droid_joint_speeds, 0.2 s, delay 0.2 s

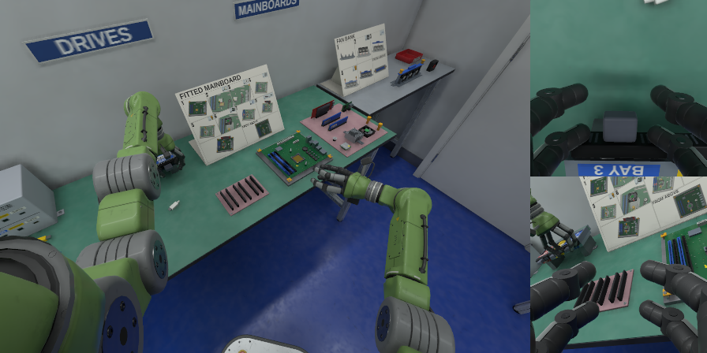R joints 11 -11 68 37 105 -93 64, 607 -64 1017, 41 89 -20, 75 -45 -48, 34, tips 19 -25 147, 18 25 147, -18 25 146, -18 -25 147. L joints 28 47 37 8 37 -113 -34, 604 471 937, -1 0 -100, -73 68 1, 48, tips 19 32 147, 18 -32 147, -18 -32 146, -18 33 147. Torso joints 723. Base. Camera 103 9 1566, 64 13 -76, 20 -98 0

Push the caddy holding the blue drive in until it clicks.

[0.00, 0.00, 0.00, 0.00, 0.00, 0.00, 0.00, 0.73, 0.000, 0.000, 0.000, 0.000, 0.000, 0.000, 0.000, 0.000, 0.000, 0.000, 0.000, 0.000, 0.00, 0.00, 0.01, 0.00, 0.00, 0.00, 0.00, 0.62, 0.000, 0.000, 0.000, 0.000, 0.000, 0.000, 0.000, 0.000, 0.000, 0.000, 0.000, 0.000, -0.001, 0.003, 0.002, 0.00]
